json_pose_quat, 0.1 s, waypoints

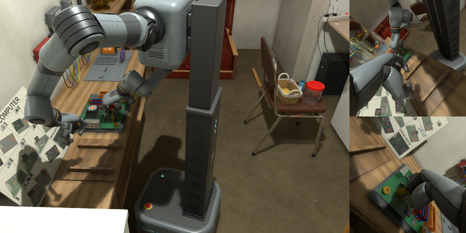R 303 82 63, 13 -20 -97, 92 40 4, 3, tips 16 36 122, 24 56 125, 6 54 124, -14 43 56. L 286 380 157, 0 0 -100, 1 100 0, 16, tips 17 -24 108, 26 -69 109, 6 -44 75, -13 -40 66. Base. Camera -325 1048 872, 25 -76 -60, -95 -31 0
{"right": {"position": [0.303, 0.082, 0.063], "rotation": [0.110, 0.547, 0.828, -0.051], "gripper": 0.003, "thumb": [0.016, 0.036, 0.122], "index": [0.024, 0.056, 0.125], "middle": [0.006, 0.054, 0.124], "ring": [-0.014, 0.043, 0.056]}, "left": {"position": [0.286, 0.380, 0.157], "rotation": [0.000, 0.003, 1.000, -0.001], "gripper": 0.016, "thumb": [0.017, -0.024, 0.108], "index": [0.026, -0.069, 0.109], "middle": [0.006, -0.044, 0.075], "ring": [-0.013, -0.040, 0.066]}, "base": [0.000, 0.000, 0.000]}

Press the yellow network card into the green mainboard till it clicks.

{"right": {"rotation": [0.110, 0.546, 0.829, -0.050], "gripper": 0.000, "thumb": [0.025, 0.076, 0.100], "index": [0.022, 0.033, 0.113], "middle": [0.006, 0.034, 0.112], "ring": [-0.013, 0.043, 0.056]}, "left": {"position": [0.287, 0.381, 0.157], "rotation": [0.002, 0.006, 1.000, -0.002], "thumb": [0.018, -0.023, 0.108], "middle": [0.006, -0.044, 0.074]}}
